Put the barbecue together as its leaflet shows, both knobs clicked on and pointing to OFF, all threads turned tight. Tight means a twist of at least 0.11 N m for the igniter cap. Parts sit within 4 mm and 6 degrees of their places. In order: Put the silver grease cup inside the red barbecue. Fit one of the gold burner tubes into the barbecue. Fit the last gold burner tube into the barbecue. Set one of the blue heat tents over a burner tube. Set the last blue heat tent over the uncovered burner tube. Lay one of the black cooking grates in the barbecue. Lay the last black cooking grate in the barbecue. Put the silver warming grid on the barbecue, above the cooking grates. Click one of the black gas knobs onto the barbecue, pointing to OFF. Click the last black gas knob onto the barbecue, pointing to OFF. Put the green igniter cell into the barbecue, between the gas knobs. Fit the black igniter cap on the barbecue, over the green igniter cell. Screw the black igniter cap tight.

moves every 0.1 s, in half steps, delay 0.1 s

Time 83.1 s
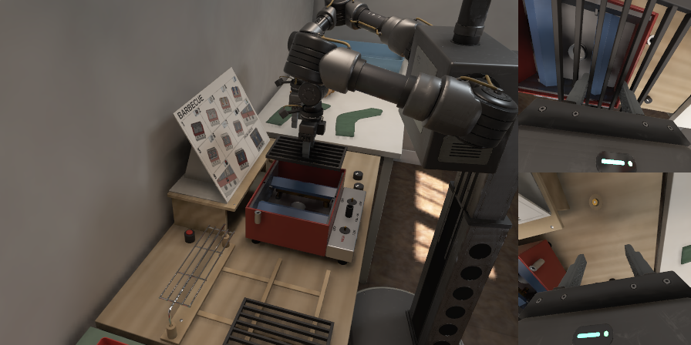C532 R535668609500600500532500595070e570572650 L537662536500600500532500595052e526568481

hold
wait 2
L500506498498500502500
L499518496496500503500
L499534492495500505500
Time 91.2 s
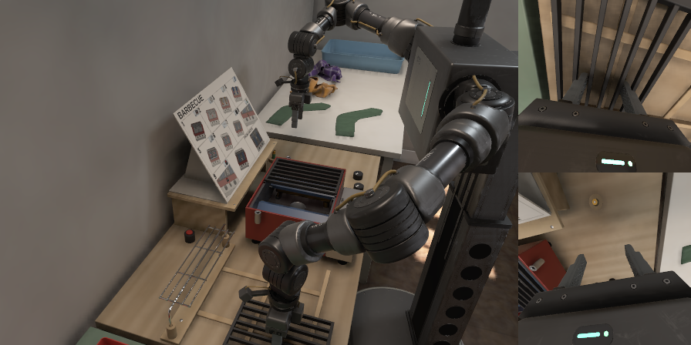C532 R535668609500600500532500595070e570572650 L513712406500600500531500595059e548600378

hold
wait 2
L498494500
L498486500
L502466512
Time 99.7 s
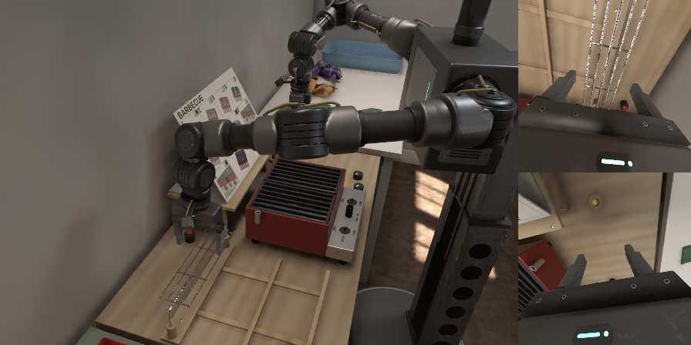C532 R535668609500600500532500595070e570572650 L462677445500600500405500533098e519589431

L500534498
L498558498502498500500
L498568498
L500560500
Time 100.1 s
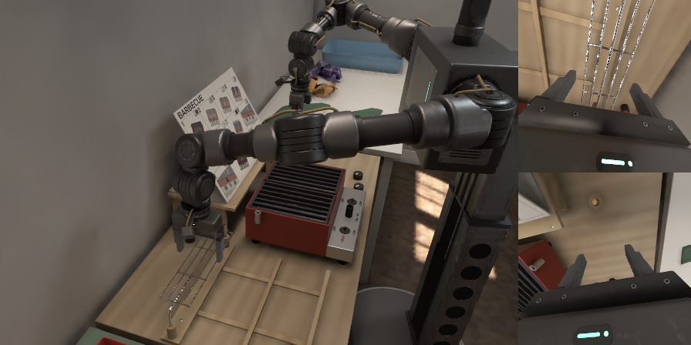C532 R535668609500600500532500595070e570572650 L462687445500600500405500532098e519596434

L500538500
L500516500
hold
hold
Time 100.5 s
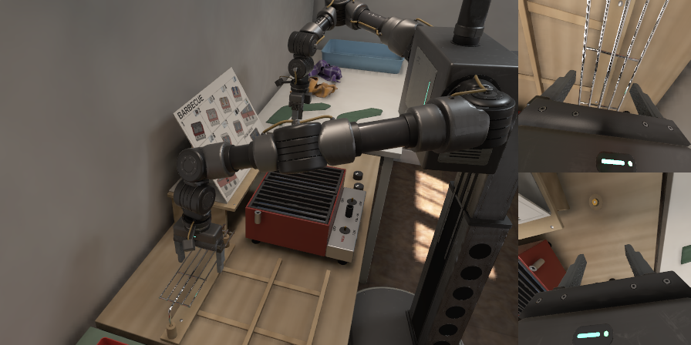C532 R535668609500600500532500595070e570572650 L462692445500600500405500532098e519600436

hold
L498500500500500500470
hold
hold
hold
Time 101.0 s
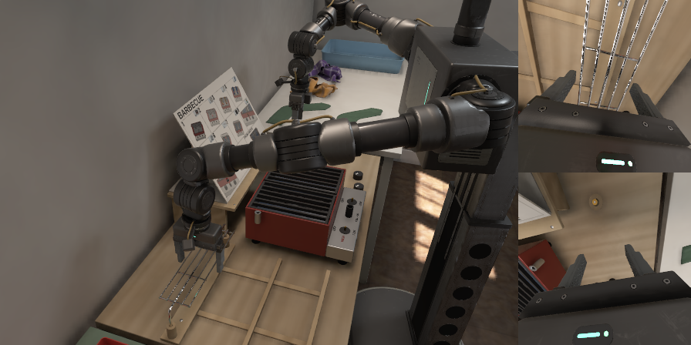C532 R535668609500600500532500595070e570572650 L462692445500600500405500532091e519600437

hold
hold
L502498500
L502488500
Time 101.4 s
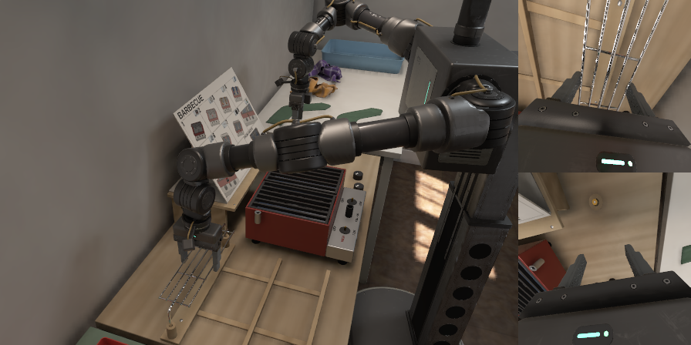C532 R535668609500600500532500595070e570572650 L462692445500600500405500532079e519600437

L500474500
L500450500
L502432500e499442474
L502410498e498428470
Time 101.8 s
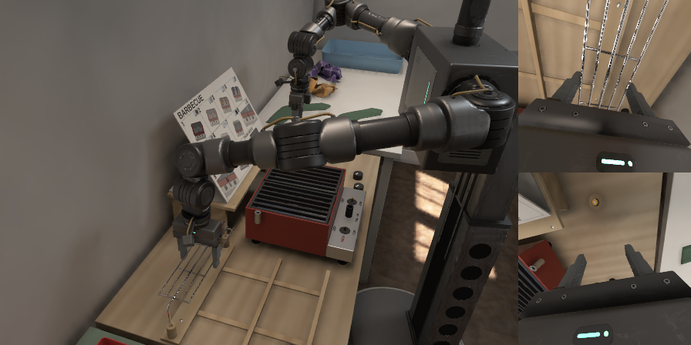C532 R535668608500600500532500595070e570572650 L462686445500600500405500532079e519594433

L504396499e501430473
L509394504e505424475
L521400516500500500500e511420470
L549422536e515422463
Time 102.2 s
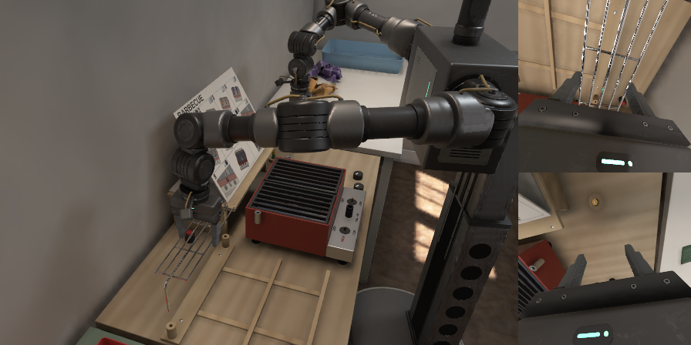C532 R535668608500600500532500595070e570572650 L463666446500600500405500532079e520578427

L574444559e521430458
L593462574e518442468
L597468586e512458488
L587478598e505462515
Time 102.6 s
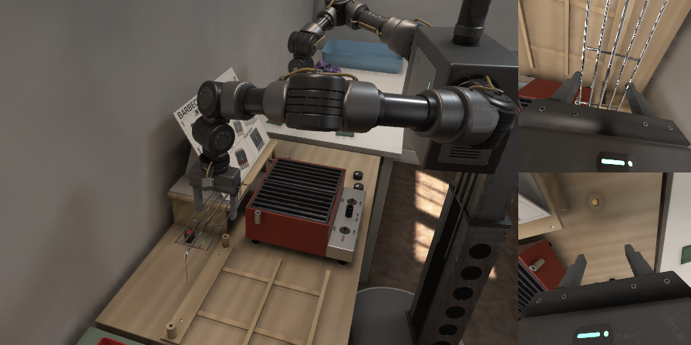C532 R535668608500600500532500595070e570572650 L478655457499600500405499531079e523566421

L577488606e495474542
L568498614e489486563
L559504621e486500576
L553506622e485506586
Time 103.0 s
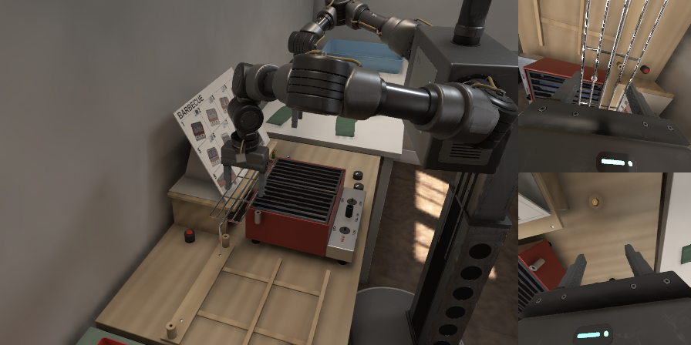C532 R535668609500600500532500595070e570572650 L493653479500600500405500531079e522563431

L553508622e489508594
L553508620
L553508620
L549506613
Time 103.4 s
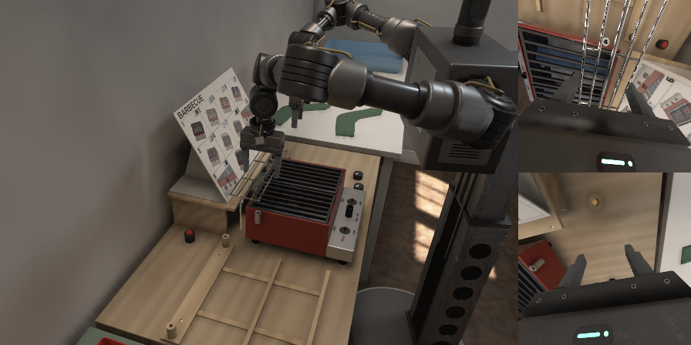C532 R535668609500600500532500595070e570572650 L503655503500600500405500531079e520565451

L543506600
L532504573
L521500547
L510500521
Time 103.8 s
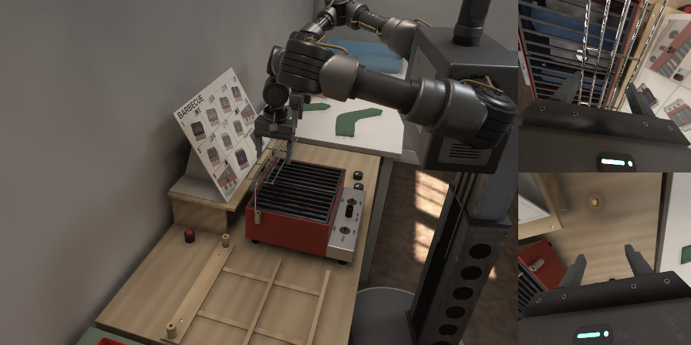C532 R535668609500600500532500595070e570572650 L511656521500600500405500532079e522567465

hold
hold
hold
hold
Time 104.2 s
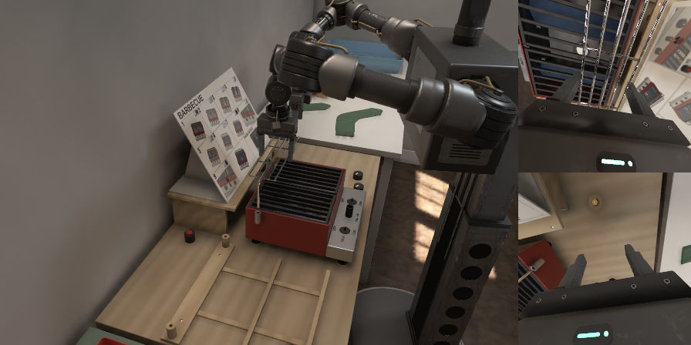C532 R535668608500600500532500595070e570572650 L511657523500600500405500532079e522567466

hold
hold
hold
L500506498
L500516498
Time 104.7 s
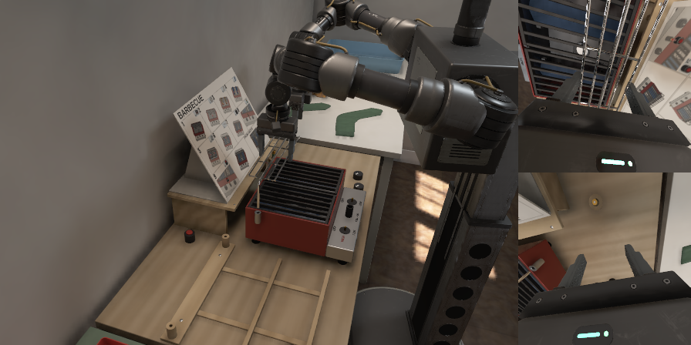C532 R535668609500600500532500595070e570572650 L511657523500600500405500532079e522567466

L500522500
L500522500
L500520500e499508506
L500520500
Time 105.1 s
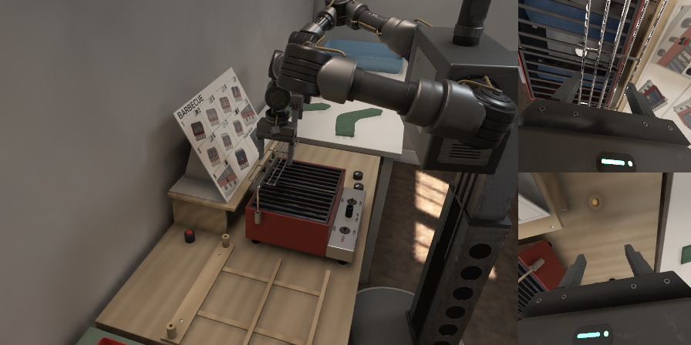C532 R535668609500600500532500595070e570572650 L511661522500600500405500532079e521570466

L502520500
L502520500
L500518500
L500514500
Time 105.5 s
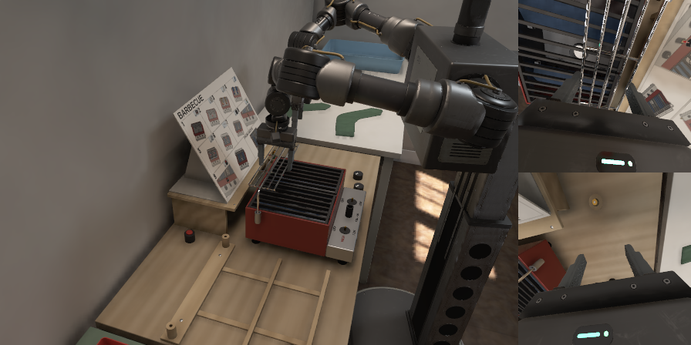C532 R535668609500600500532500595070e570572650 L511665523500600500405500532079e521573467

L500508500
hold
hold
hold
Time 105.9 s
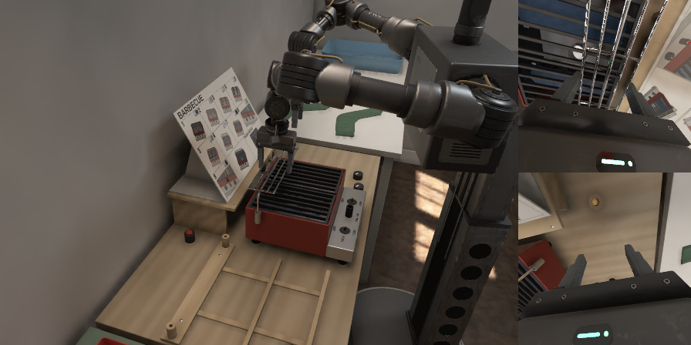C532 R535668608500600500532500595070e570572650 L511667522500600501405500532079e521574467

R507506493500498500486 L500502502498500500515
R515512481500494500500 L502498502
R530526462500486500500 L502480500
R543536445500480500500 L499460496
R556548429500476500500 L501448482500502500500
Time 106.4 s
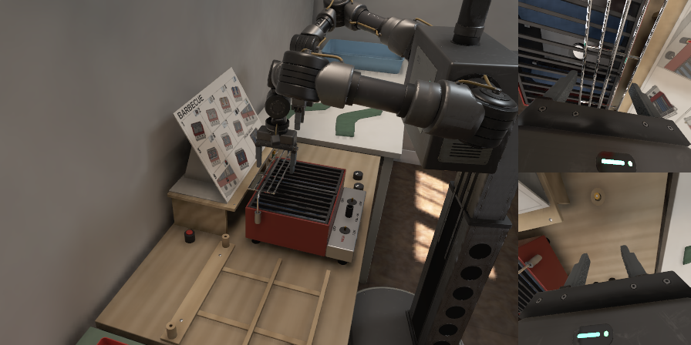C532 R539672604500600500526500597056e567575648 L511665523500600500405500532094e521571467

R562552417500474500500 L501450461500506500500
R565556413500472500500 L502468424500512500500
R565556413500470500500e435550433 L503488394500516500500e494480399
R567556412500470500500e432556421 L503500371500516500500e498484380
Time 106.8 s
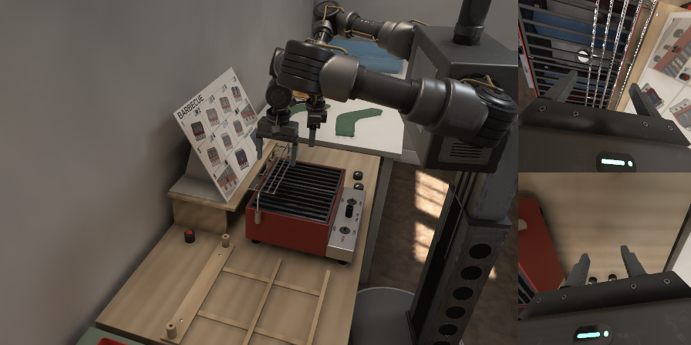C532 R551683588499600500507500600056e555584638 L512657513500600500407500537094e520566453

R566556415500472500500e435564410 L503500365500518500500e505486373
R561550422500474500500 L505502365500518498500e511496372
R553544433498478500500 L506506367500520498500e519498374
R540532452498484498500 L506512367500520500500e528502377
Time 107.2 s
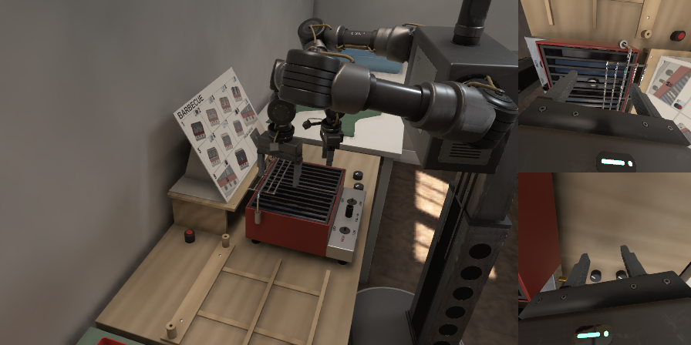C532 R563693571499600500488500599056e543597619 L512657486500600500412500548094e522564427

R525520471500490498500 L504514369500518500500
R512510486500494500500 L504518367498518500500
L504522369498518500500
L506526369500518500500
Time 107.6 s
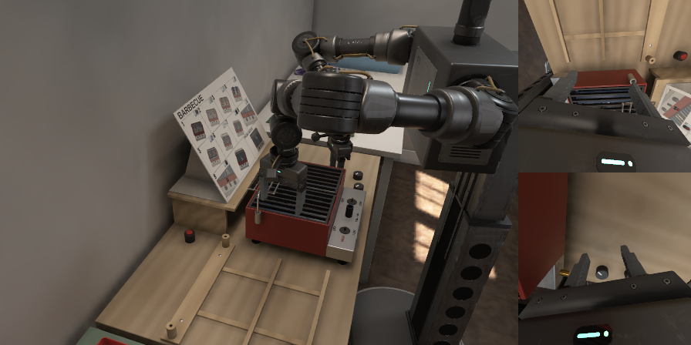C532 R568697565500600500482500598056e541601614 L513660459500600500420499560094e530567403

L505528371500518500500e559518402
L504528379498518500500
L502524392498516500500
L503518420500512500500
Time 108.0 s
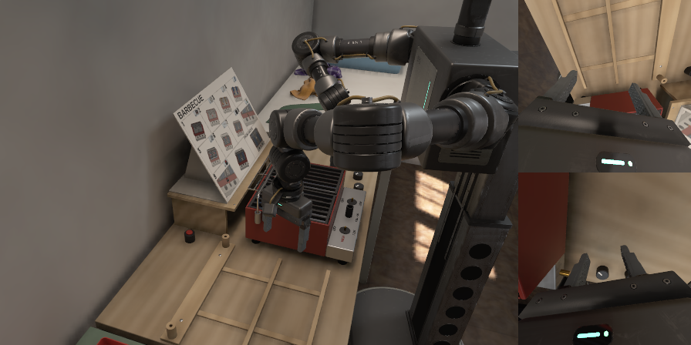C532 R568697565500600500482500598056e541601614 L514666434500600500428500569094e542571385

L503512449500508500500
L500504478
L499500494
hold
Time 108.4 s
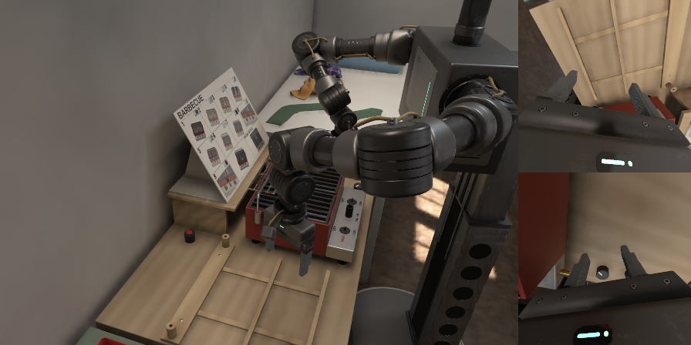C532 R568697565500600500482500598056e541601614 L515668424500600501431499573094e546572380

hold
L500500500
B496500500
B483500500
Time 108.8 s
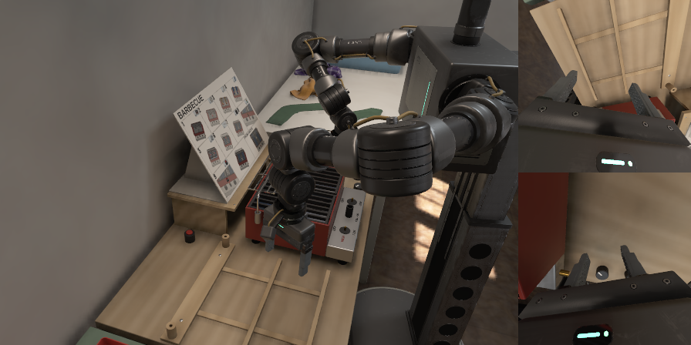C532 R568697566500600500482500598056e542601614 L514668425500600500431500572094e547572380

B468500501
B458500502
B456500503
B464500503
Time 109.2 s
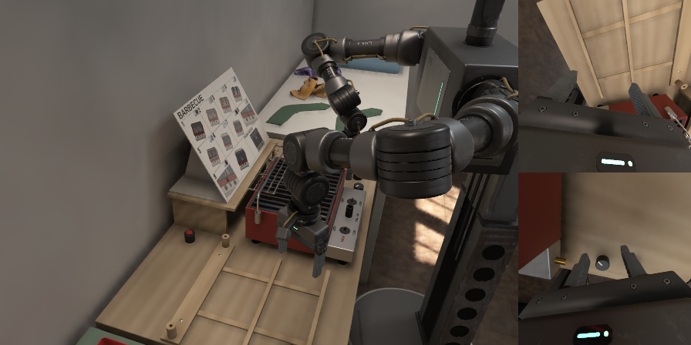C532 R583697564500600500482500598056e558601612 L528668424500600500431500573094e562572378

B478500503
hold
hold
hold
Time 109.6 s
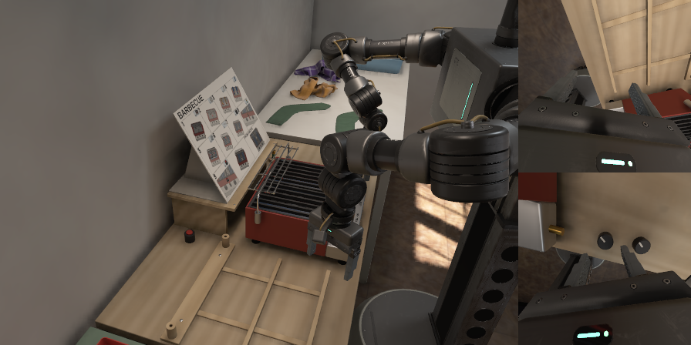C532 R590697562499600500481500598056e563601611 L538668421499600500431499572094e569572377

hold
hold
hold
hold
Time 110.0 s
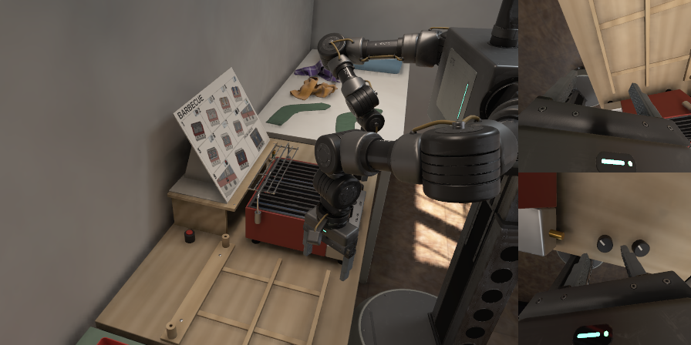C532 R590697563499600500481500598056e563601611 L537668422499600500431499572094e569572377

hold
hold
hold
hold
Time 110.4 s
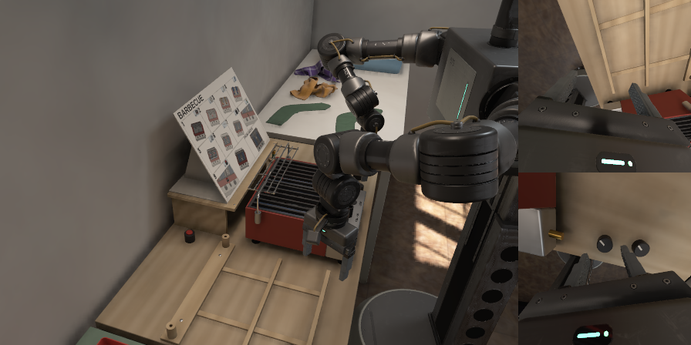C532 R590697563500600500481500598056e563601611 L536668422500600500431500572094e568572377

hold
hold
R500516500
R502534500
